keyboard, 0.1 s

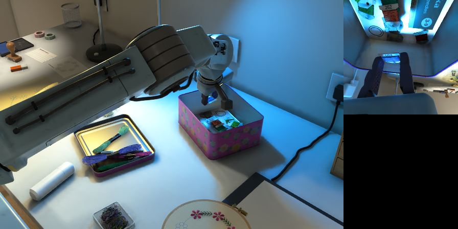R 90 596 913, -4 95 32, -77 18 -61, 30. Camera 684, -1 58 82, 100 2 0

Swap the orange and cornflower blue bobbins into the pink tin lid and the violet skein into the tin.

> a11 r10 s7 q1 l3 x10
